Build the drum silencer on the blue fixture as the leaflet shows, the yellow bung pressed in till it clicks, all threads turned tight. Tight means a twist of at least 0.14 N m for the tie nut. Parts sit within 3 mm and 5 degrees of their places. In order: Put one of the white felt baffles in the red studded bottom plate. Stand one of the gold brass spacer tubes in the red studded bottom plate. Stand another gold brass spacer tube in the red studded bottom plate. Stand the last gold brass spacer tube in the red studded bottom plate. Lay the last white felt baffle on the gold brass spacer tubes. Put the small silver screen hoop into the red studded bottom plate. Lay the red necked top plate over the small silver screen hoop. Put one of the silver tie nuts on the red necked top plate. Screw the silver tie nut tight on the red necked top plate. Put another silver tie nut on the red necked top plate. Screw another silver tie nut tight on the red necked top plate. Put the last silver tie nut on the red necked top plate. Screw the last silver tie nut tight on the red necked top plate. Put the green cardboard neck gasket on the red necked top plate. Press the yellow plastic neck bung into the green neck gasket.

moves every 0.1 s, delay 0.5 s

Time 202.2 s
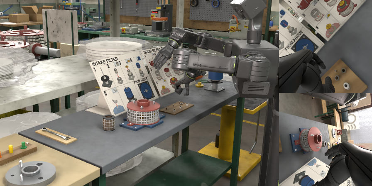C516 R526595700448584514473500404073t513497604i518582605m504581605r489582602l477582589e594572776 L558639713500600499573499431012t514478590i514443592m506463563r492466555l482467550e548575629

hold
L501510499501501500500e500514497
L502520498e501527495
L502526497e503537495
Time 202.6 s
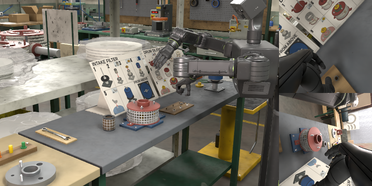C516 R526595700448584514473500404073t513497604i518582605m504581605r489582602l477582589e594572776 L560641717500600499571499430012t514478590i514443592m506463563r492466555l482467550e549582632

L502525497500501500500e504537494
L502521498e505534495
L501517498e505528496
L501512499
hold
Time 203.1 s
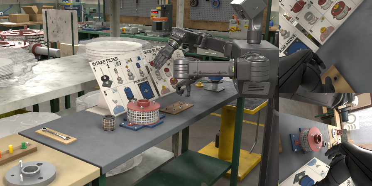C516 R526595700448584514473500404073t513497604i518582605m504581605r489582602l477582589e594572776 L560643718500600500571500429012t514478590i514443592m506463563r492466555l482467550e549585631

hold
hold
hold
Lt500495500i501505500
